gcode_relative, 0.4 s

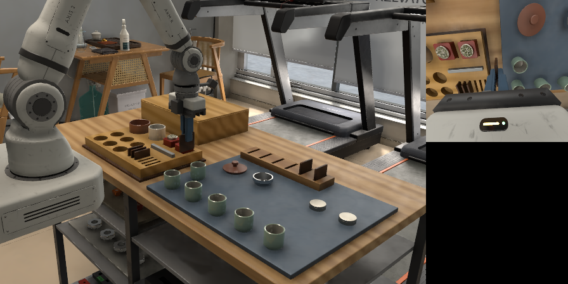R 458 -58 112, 0 0 -100, -2 -100 0, 5. Base. Camera -321 -987 554, 64 68 -35, 73 -68 2

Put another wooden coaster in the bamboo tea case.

G91 G1 X-62.9 Y65.9 Z-8.8 A0.1 B0.1 C-0.5 S0.0
